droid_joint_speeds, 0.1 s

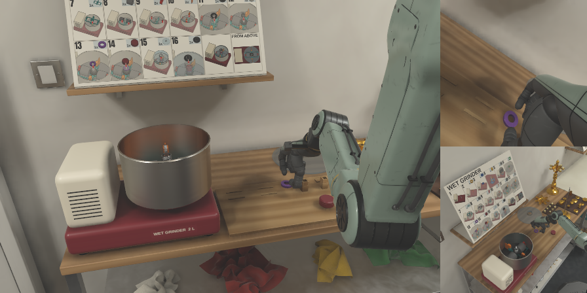R joints 66 6 91 17 -62 -19, 366 -462 35, 8 4 -100, 65 -76 2, 25, tips 22 25 128, 22 87 130, 8 53 89, -13 48 80. Torso joints 789. Base. Camera 115 381 562, 45 -78 -43, -87 -49 -3

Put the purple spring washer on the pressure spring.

[0.00, 0.01, -0.03, 0.00, 0.02, -0.01, 0.78, 0.000, 0.000, 0.000, 0.000, 0.000, 0.000, 0.000, 0.000, 0.000, 0.000, 0.000, 0.000, 0.000, 0.000, 0.000, 0.00]
